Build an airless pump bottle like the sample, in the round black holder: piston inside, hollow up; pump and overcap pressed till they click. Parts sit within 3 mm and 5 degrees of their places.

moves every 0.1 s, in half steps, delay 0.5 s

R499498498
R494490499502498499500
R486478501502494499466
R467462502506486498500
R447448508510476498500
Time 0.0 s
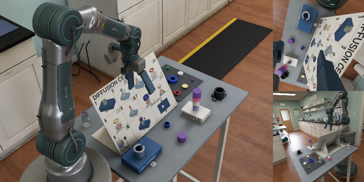C540 R483724516500600500419500559090e437609449

R428446511512470497500
R420456514512468497500
R413472515513468498500
R408480519514466498500
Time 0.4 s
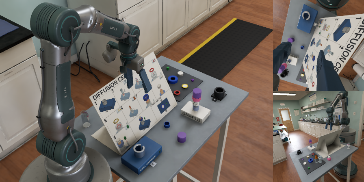C540 R481721517501600501418500557064e436609448

R401488520514466497500
R396492522514468498500
R394504520512472499500
R395516515510474500500
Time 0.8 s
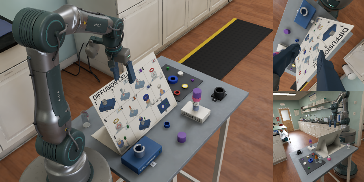C540 R467712519503600509408499538056e428606438

R400534509510476501500
R408552504508480501500
R420566498506486500500
R432574497506488500500
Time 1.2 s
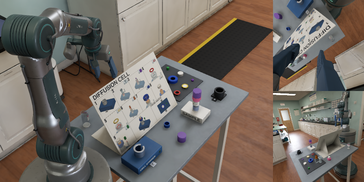C540 R447710524502598519401499516056e424606429

R450566495
R468550497504496502500
R484528497502498502500
hold
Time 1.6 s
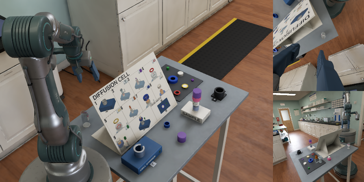C540 R427718526500597525400500500056e423606429

R500500496
hold
hold
hold
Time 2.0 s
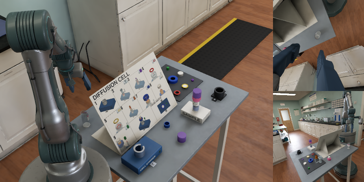C540 R418730526500596527400501496056e423606436

hold
R500496496
hold
hold
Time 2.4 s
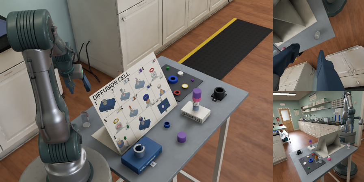C540 R418731526499596528400500495056e423606437

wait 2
R500506496e500508500
R500520496e500522500
R500536496e500538502
R500548498e500544506
R500552498e500546508
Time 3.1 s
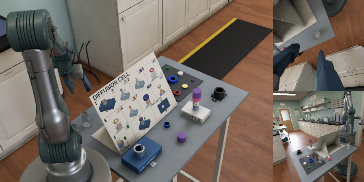C540 R418731526499596528400500495056e423606437

R500548498e500546506
R500542498e500544500
R500542496e500544500
R500540496e500544500
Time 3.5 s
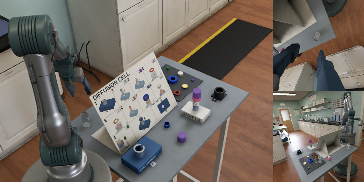C540 R418737526499596527400500495056e423610437

R500540496e500544500
R500538498e500544498
R500542498e500544500
R500538498e500544498
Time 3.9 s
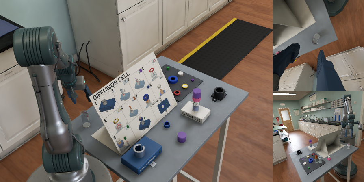C540 R418747526499596527400500495056e423620438

R500528498e501542490
hold
hold
hold
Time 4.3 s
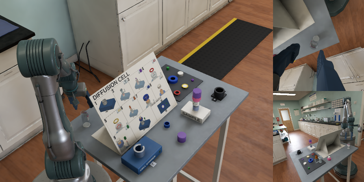C540 R418756526499596527400500495056e423629438

hold
hold
R502512500
R502524502
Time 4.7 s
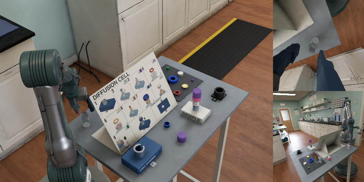C540 R418761526499596528400500495056e423637437

R504538504
R504544500
R502542498
R502532498
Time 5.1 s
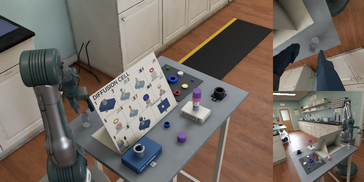C540 R418761526499596528400500495056e423636437

R500516498
hold
R500498496
hold
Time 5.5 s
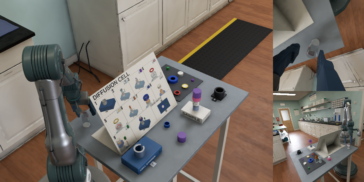C540 R418769527499596527400500495056e423637444

R500498496500500500460
R500498498500500500460
R500498498500500500460
hold
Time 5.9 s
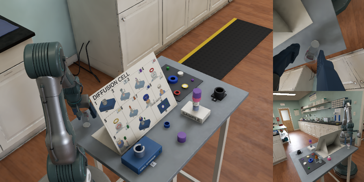C540 R418773527499596527400500495056e422638449

R500496496500500500460
hold
hold
R500498498
hold
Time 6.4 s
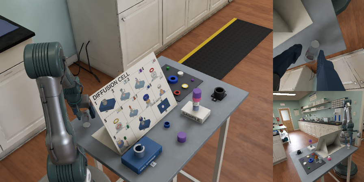C540 R418773527499596527400500495040e422638449

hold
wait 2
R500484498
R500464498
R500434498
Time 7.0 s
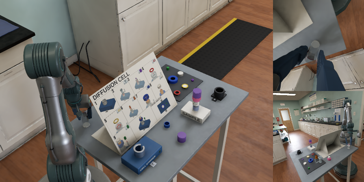C540 R418773527499596527400500495034e422638448

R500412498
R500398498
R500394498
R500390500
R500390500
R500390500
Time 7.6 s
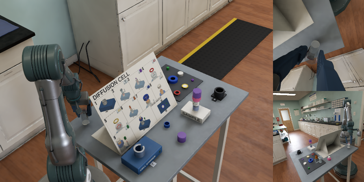C540 R418766527499596527400500495035e423637442

R500392500
R500390500
R500392498
R500394498
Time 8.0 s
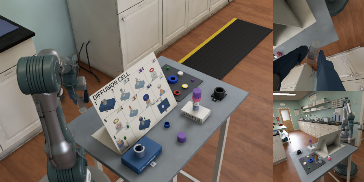C540 R419745527499596528400500495034e424636427

R498402500
R498424500
R500450500
R500476500
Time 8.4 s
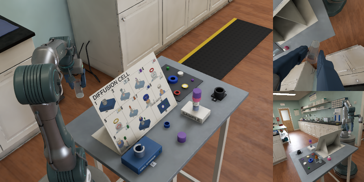C540 R419722527499596528400500495033e424636418

hold
hold
hold
hold
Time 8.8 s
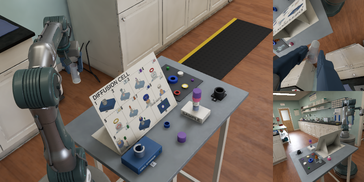C540 R419703527499596527400500496033e424637415

B496494503
B491484508
B484471513
B478461518
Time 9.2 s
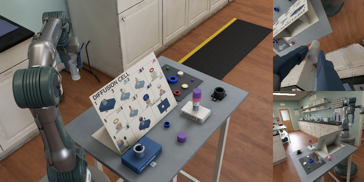C540 R419700527499596527400500496033e424637415

R503496492 B473452522
B470446525
B468442527
B468442527
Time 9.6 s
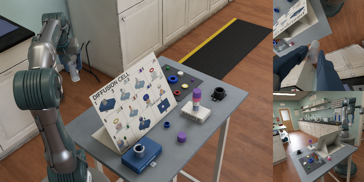C540 R419700523499596527400500494033e426637412

B469445525
B472451523
B477459519
B482469514
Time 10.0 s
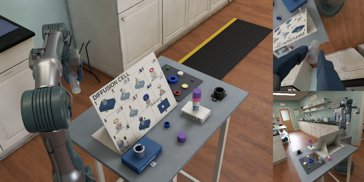C540 R423700502497596527401500488033e435637393

B489481509
B495491505
B499490504
B500479508
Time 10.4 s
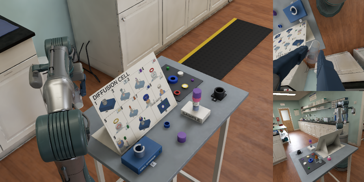C540 R428700479495596527402500481033e448637372

B499464515
B498452520
B498443523
B498437525
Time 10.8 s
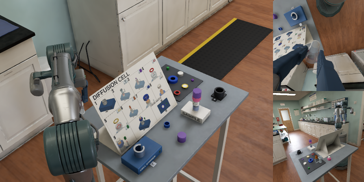C540 R430700472494596527402500478033e454637363

B498434527
B498436527
B498441525
R498498499 B498449521
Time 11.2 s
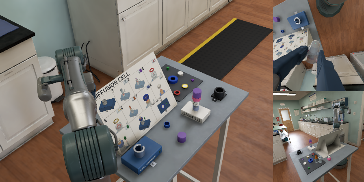C540 R439700464493596526403500474033e466637357

B499459516
B499473511
B500487505
B503492504
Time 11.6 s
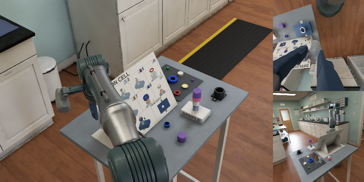C540 R456700451491596526406500467033e490637347

B510485507
B517472513
B525461518
B530453523
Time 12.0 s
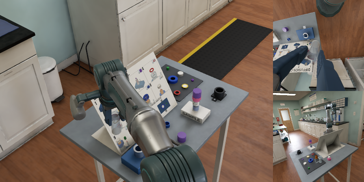C540 R466700444490596526407500463033e507637341

B533448525
B534446526
B533448525
B530453523
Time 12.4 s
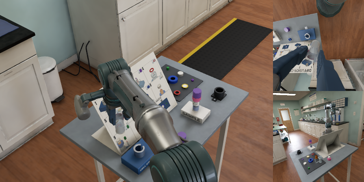C540 R471700446490596525408501461033e514637342

B525461519
B518471514
B510484508
B505493503
